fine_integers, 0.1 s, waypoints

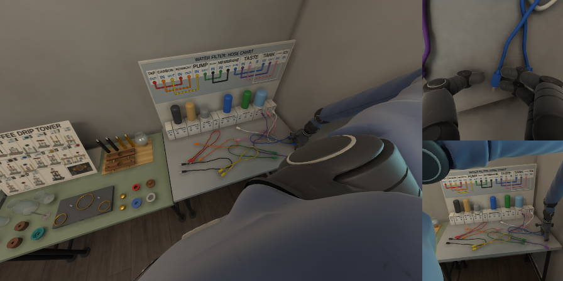R 303 -941 6, 12 -13 -98, 84 -51 17, 27, tips 0 -26 158, 15 24 160, -15 23 160. Base. Head -34 52. Camera 114 -53 904, 51 -35 -79, -57 -82 0
30259,-94141,636,25947,14475,655,2651,0,-2554,15847,1517,2361,15975,-1517,2335,15985,0,0,0,-6011,9014

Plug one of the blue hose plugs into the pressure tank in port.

31143,-93891,464,27076,15162,-318,3056,0,-3001,16093,1517,2388,15961,-1517,2424,15963,5,-8,4,-5951,9014
